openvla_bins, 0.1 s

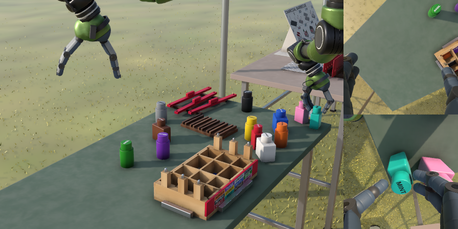R 556 -25 1776, 14 85 50, -71 -26 65, 39, tips 0 -29 145, 12 27 147, -12 27 147. L -217 -114 1221, -15 89 43, 97 6 23, 126, tips 0 75 145, 12 -74 147, -12 -74 147. Base. Camera 1529, -1 -92 -39

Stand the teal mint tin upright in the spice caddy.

128 128 128 128 128 128 60 128 128 128 128 128 128 128 128 128 128 128 128 128 128 128 255 128 128 128 128 128 128 128 128 128 128 128 128
